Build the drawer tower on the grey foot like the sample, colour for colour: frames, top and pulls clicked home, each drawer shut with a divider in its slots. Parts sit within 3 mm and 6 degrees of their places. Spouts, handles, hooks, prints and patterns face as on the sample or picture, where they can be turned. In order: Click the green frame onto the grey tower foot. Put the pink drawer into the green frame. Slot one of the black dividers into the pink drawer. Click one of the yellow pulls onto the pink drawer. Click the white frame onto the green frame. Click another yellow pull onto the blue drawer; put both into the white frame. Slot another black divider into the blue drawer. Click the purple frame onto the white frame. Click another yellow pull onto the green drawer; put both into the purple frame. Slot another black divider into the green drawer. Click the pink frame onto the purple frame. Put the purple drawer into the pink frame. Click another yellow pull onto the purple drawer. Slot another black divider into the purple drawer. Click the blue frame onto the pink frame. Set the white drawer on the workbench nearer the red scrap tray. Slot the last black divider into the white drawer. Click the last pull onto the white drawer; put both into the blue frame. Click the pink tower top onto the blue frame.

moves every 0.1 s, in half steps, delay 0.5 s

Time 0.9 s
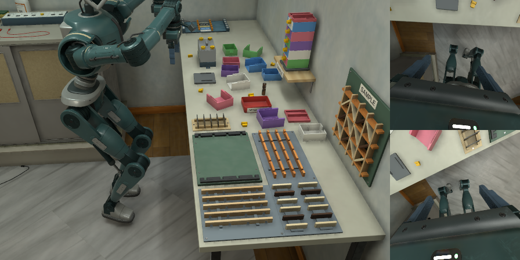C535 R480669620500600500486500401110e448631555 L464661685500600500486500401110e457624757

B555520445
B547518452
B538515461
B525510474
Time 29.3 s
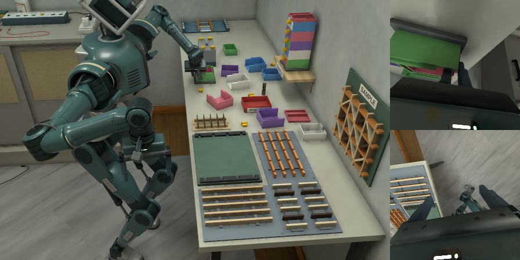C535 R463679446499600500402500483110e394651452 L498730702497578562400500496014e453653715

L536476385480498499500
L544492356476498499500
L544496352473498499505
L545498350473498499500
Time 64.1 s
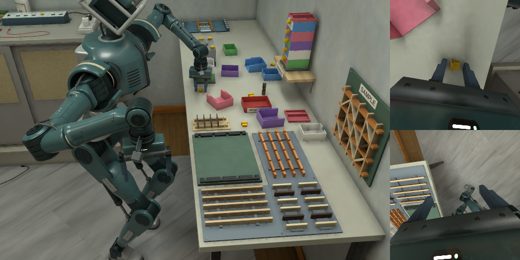C535 R463679446499600500402500483110e394651452 L506737668499600501402499519037e457651714

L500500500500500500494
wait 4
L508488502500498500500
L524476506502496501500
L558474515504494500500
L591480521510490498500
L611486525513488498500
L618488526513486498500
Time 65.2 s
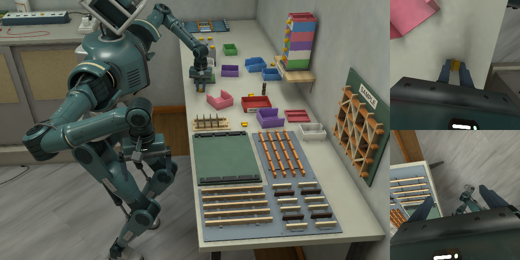C535 R463679446499600500402500483110e394651452 L506736668499600501402499519021e457650714

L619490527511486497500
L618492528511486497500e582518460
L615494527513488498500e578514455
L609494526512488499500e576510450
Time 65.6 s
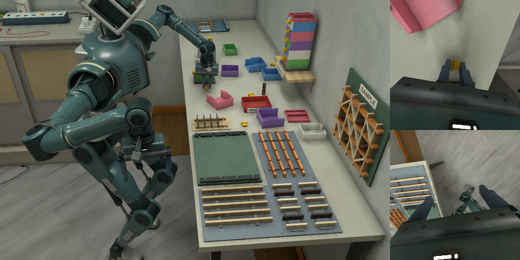C535 R463679446500600500402500483110e394651452 L516732671499600504401499514021e462652713

L581498518510492498500
L552498514505494498500
L525498509
hold
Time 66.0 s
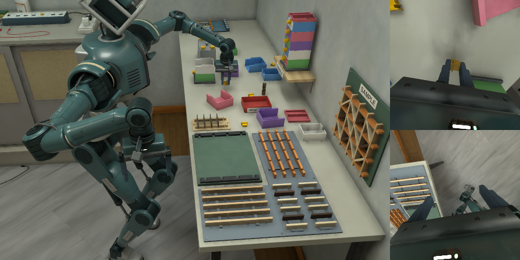C535 R463679446500600500402500483110e394651452 L541730676499599512400499504021e479658706

hold
hold
B501500501
B509500507
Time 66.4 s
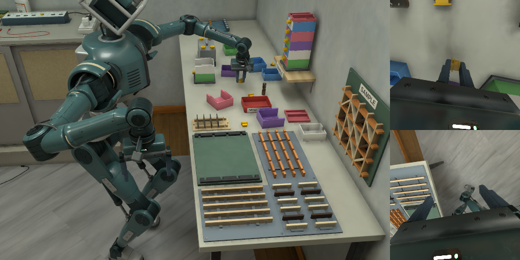C535 R463679446499600500402500483110e394651452 L558729680499598518400499498021e491659697

B524500518
B540501531
B551502540
B554502542
B549502538
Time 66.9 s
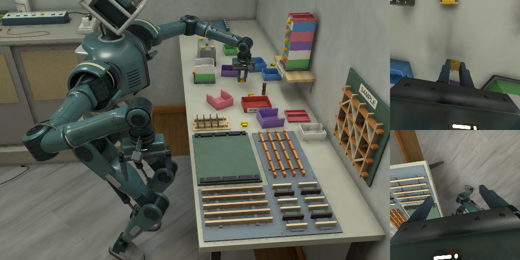C535 R463679446500600500402500483110e394651452 L559729681499598518400499497021e492659697

B538501529
B522501517
hold
hold
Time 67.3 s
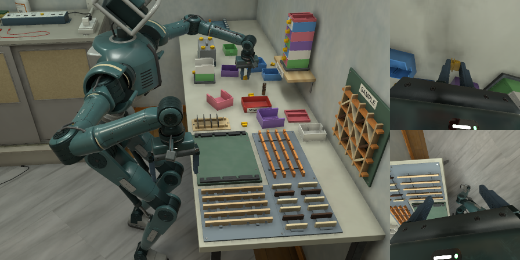C535 R493679447500600500404500473110e428651447 L567729690497598518401499488021e499659700

hold
hold
hold
hold
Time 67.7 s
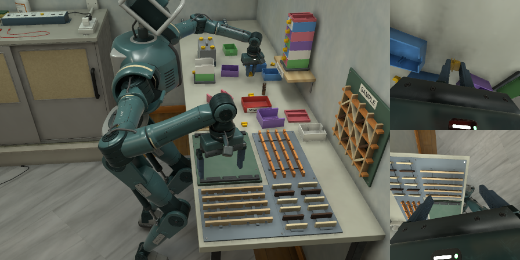C535 R517679450499600500406499466110e447651445 L573730698496598517402499480021e503660703

hold
L506490505492506498500
L514476512483512498500
L526456520469522495500
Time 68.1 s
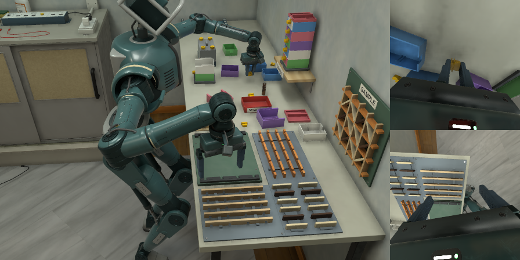C535 R515679450499600500406499467110e446651445 L572729698496598517402499481021e502659703

L533444524462530496500
L529450522465526497500
L519466515476518499500
L510484507488510498500
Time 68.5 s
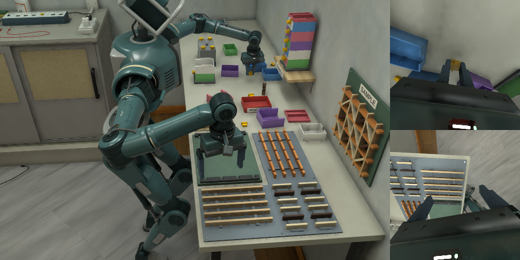C535 R515679450499600500406500467110e446651445 L573728698497599514401499483021e502659703

hold
L500500500
hold
B499501499
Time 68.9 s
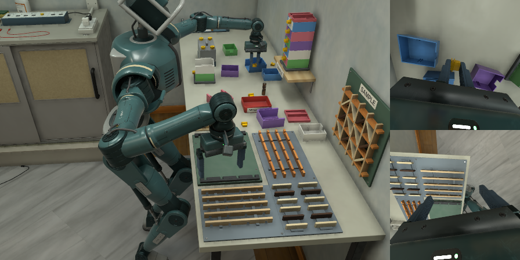C535 R515679450499600500406500467110e446651445 L579717703499599488400499502021e505658701

B498505492
B496512482
B495518474
B495518475
B496511484
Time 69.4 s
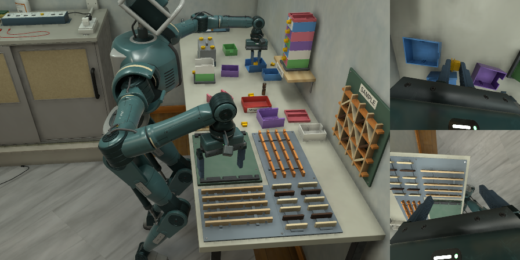C535 R515679450499600500406500467110e446651445 L579717703500599486400500504021e505658701

hold
hold
hold
hold
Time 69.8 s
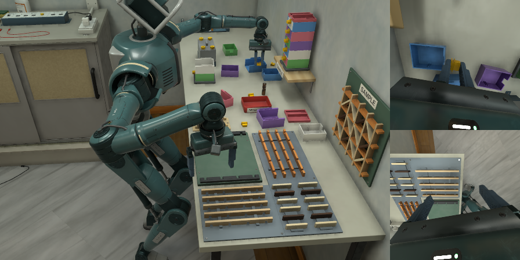C535 R506679453499600500404500473110e437651452 L585717701499599486400500510021e511658703

hold
hold
L502506501497502501500
L505512503495504502500
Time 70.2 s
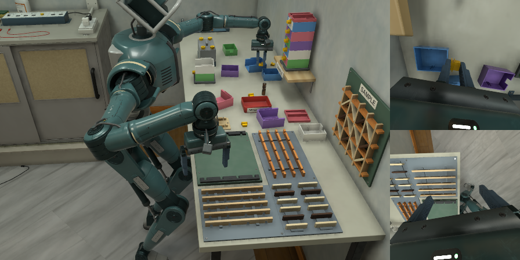C535 R504679453500600500404500474110e435651453 L586717700499599486401500511021e512658704

L509522505490508502500
L511528506487510502500
L510526507488510501500
L506518505493508501500
L503514504
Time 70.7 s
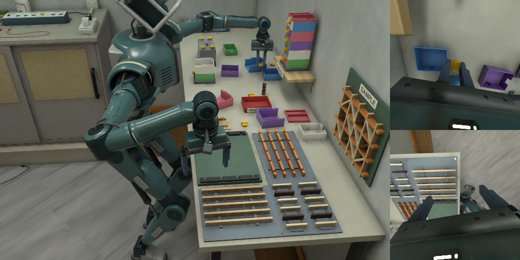C535 R504679453499600500404500473110e435651453 L586717701499599486401500511021e512658703

L502514501
L500510500500500500500
hold
L500498500
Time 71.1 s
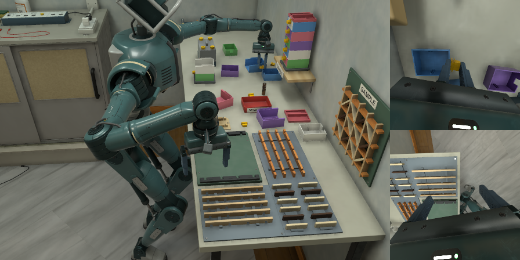C535 R504679453499600500404500473110e435651453 L588722702496597477402500518021e518661698

hold
hold
hold
L500502500
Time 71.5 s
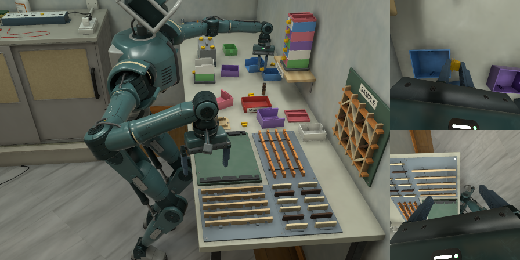C535 R504679453499600500404500473110e435651453 L588725702495597477402500519021e519662697

L500508500499500502500
L500512500
L502512501
L502510501
L501508503
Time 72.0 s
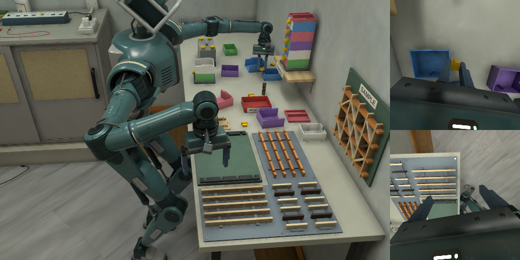C535 R504679453499600500404500473110e435651453 L588725702495597477402500519021e519662697

L500504504
L504500505502496501500
L507500504504490500500
L505500503507482499500
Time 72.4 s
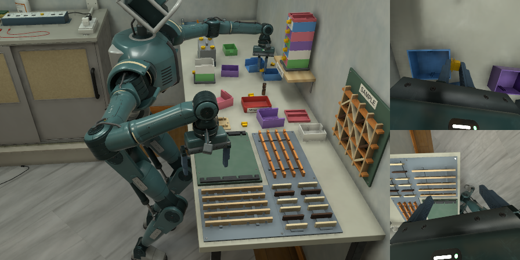C535 R504679453499600500404500473110e435651453 L589727702495597476402499519021e520663696

L503500504509474500500
L502500505510478498500
L503502504510488498500
L503504504512496499500
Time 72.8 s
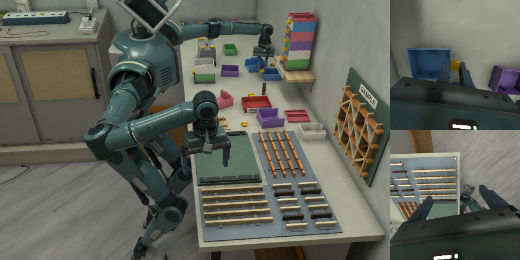C535 R504679453499600500404500473110e435651453 L589727703495597477401499516021e521663695

L502506501513500500500
L500508500521502500500
L500508500523500499500
L500504500516500499500
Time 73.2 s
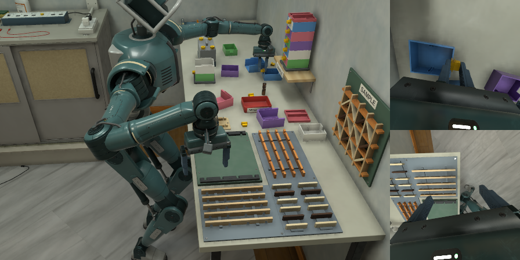C535 R504679453499600500404500473110e435651453 L590728704499599484400499502021e518663698

hold
hold
hold
L500508500
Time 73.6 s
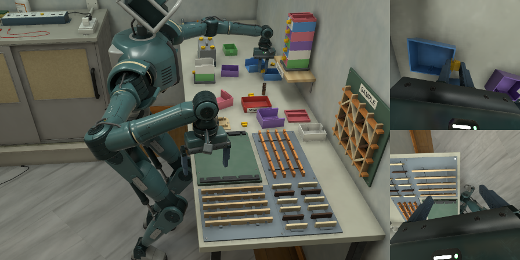C535 R504679453499600500404500473110e435651453 L590729704499600495400499502021e517662699

L500516500
L500520500
L500516500
L500514500
hold
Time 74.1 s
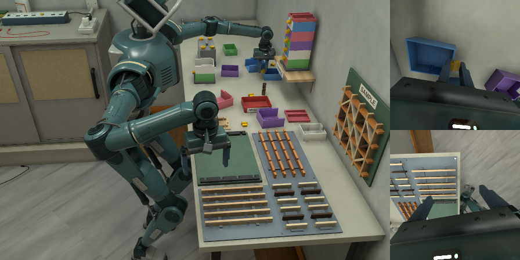C535 R504679453499600500404500473110e435651453 L590729704499600500400499502021e517662699

hold
L500496500
L493480501
L460458499e458472541
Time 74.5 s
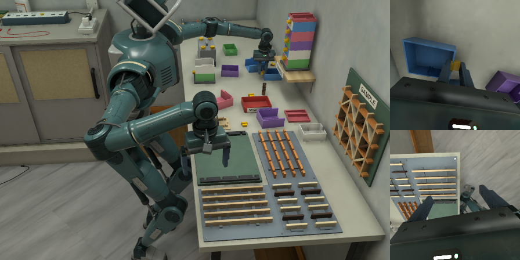C535 R504679452500600500404500473110e435651453 L590731704499600500400499502021e517663698

L420446497498498499500
L389444496496498498500
L378446495496500498500
L372446494496500498500
L369448495
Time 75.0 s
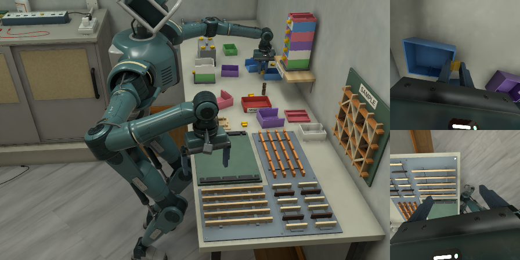C535 R504679453499600500404499473110e435651453 L589729704499600500400499502021e514661702

L369450495496500500500
L368450494496500500500
L368450494496500498500e362482504
L369454495e364490492
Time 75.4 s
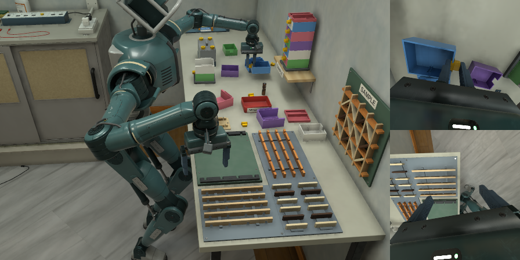C535 R504679453499600500404500473110e435651453 L570719703501600499400501501021e496656713

L369458495496500498500e367494478
L369462495e360496465
L371470496496500498500e361496450
L376482496e370504438
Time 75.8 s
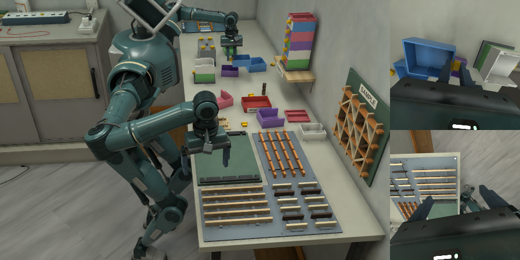C535 R504679453499600500404499473110e435651453 L543708702502600497400502501021e469650720

L407502496
L446520496497500501500
L476524499
L493518501
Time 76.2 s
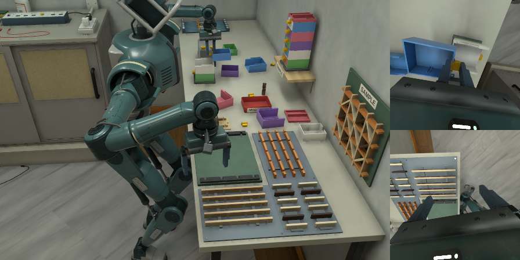C535 R504679453499600500404499473110e435651453 L516700701504600496400504501021e440649716

L497510501
hold
hold
hold
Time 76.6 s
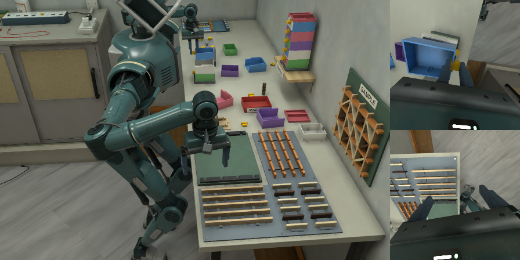C535 R504679453500600500404500473110e435651453 L497699700505600494400505501021e420649706

hold
L502500501
L502504501502498501500
L502508501
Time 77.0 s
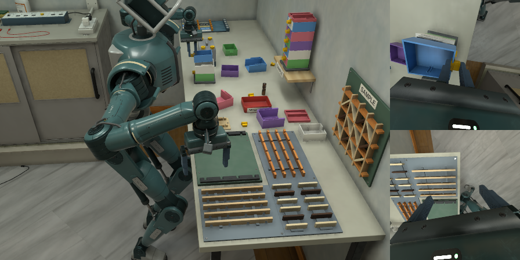C535 R504679453499600500404500473110e435651453 L496702700504600494400504501021e419650705

L502510501
L500512500
L499512502
L499510502
L501506503
L500506504
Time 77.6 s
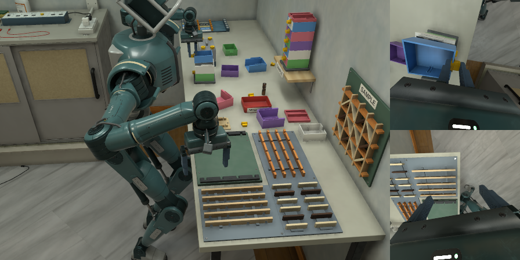C535 R504679453499600500404500473110e435651453 L496703700504600494400504500021e419649705

L499508502503500499500
L500510500505500498500
L501510498509500500500
L501508498509500500500
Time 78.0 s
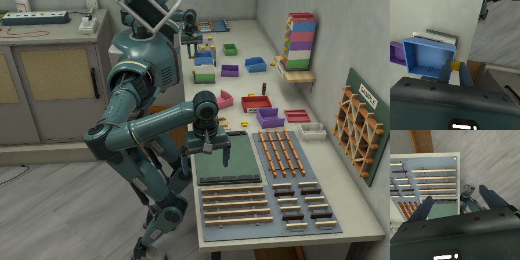C535 R504679453499600500404500473110e435651453 L496705701504600494400504500021e419649705

Le502508501
L498502499
hold
hold
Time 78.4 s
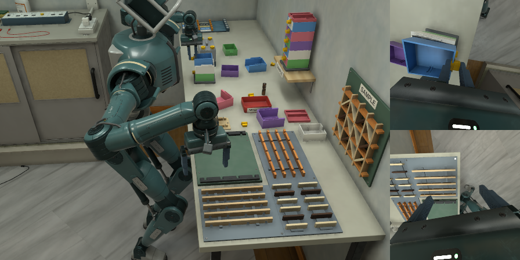C535 R504679453499600500404500473110e435651453 L496707701504600498400504500021e419649705

hold
L502506501500500504500
L502514501500500509500
L502522501
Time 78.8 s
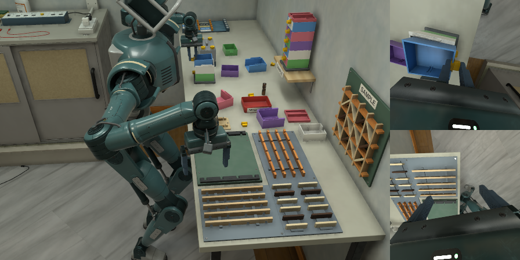C535 R504679453499600500404500473110e435651453 L496708701504600500400504501021e419650705

L500526500501500503500
L500524500
L502520501
L503514499
L503508499
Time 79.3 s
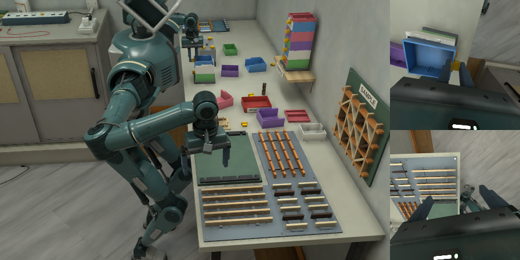C535 R504679453499600500404499473110e435651453 L496710701500600500400500501021e421649706

L504504500
L506502501
L504500500
hold
